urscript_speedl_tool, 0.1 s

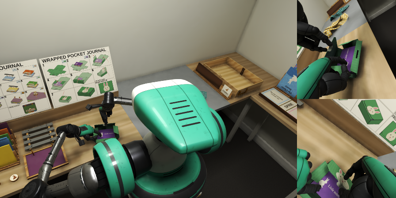R -163 964 836, 13 96 -25, -41 28 87, 10, tips 15 29 124, 15 65 125, 7 43 72, -10 40 63, -22 40 57. L -236 1030 747, 5 100 7, -66 8 -74, 0, tips 32 -78 95, 29 -110 122, 5 -40 64, -10 -38 59, -22 -38 54. Base. Camera 1066, 7 67 74, 100 -10 0

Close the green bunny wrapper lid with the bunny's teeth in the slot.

speedl(in_tool([-0.002, 0.001, -0.007, 0.31, -0.06, 0.01]), a=5) # right
rq_move(224) # right
set_thumb([0.000, 0.000, 0.000]) # right
set_index([0.000, 0.000, 0.000]) # right
set_middle([0.001, 0.002, 0.018]) # right
set_ring([0.000, 0.000, 0.000]) # right
set_little([0.000, 0.000, 0.000]) # right
speedl(in_tool([0.000, 0.000, 0.000, 0.00, 0.00, 0.00]), a=5) # left
rq_move(255) # left
set_thumb([0.000, 0.000, 0.000]) # left
set_index([0.000, 0.000, 0.000]) # left
set_middle([0.000, 0.000, 0.000]) # left
set_ring([0.000, 0.000, 0.000]) # left
set_little([0.000, 0.000, 0.000]) # left
set_base([0.000, 0.000, 0.00])
